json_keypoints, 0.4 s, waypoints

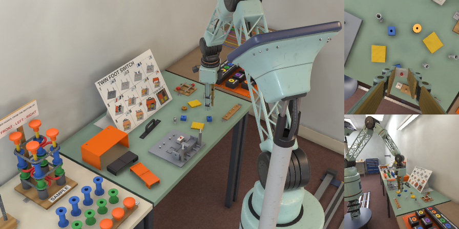R 625 -527 91, -2 -4 -100, 31 -95 3, 34. Base. Camera -325 1177 1443, 46 -66 -59, -82 -57 1
{"arm": {"points": [627.7, -522.4, 210.7, 616.6, -501.0, 90.0, 633.3, -552.8, 91.6]}, "base": [0.0, 0.0, 0.000]}

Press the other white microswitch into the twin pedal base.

{"arm": {"points": [635.2, -369.2, 220.0, 625.6, -364.2, 100.0, 629.0, -383.9, 100.6]}}
